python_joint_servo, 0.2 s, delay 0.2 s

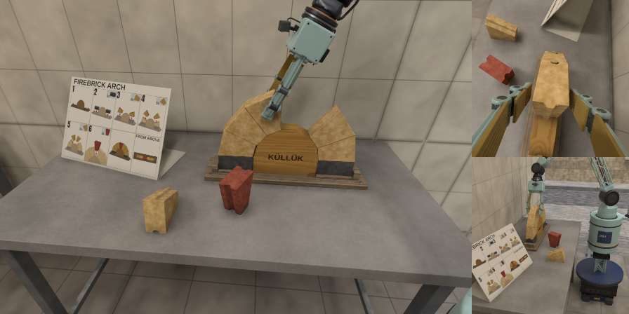R joints 69 23 119 42 37 -104, 400 -579 243, 43 0 -90, 1 -100 0, 77. Torso joints 20. Camera 432 148 514, 8 -84 -53, -100 -9 0
arm.servo_j([1.200, 0.400, 2.071, 0.736, 0.638, -1.807])
arm.gripper.move(0.077)
torso.move(0.020)

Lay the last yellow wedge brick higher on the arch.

arm.servo_j([1.177, 0.385, 2.067, 0.713, 0.624, -1.730])
arm.gripper.move(0.084)
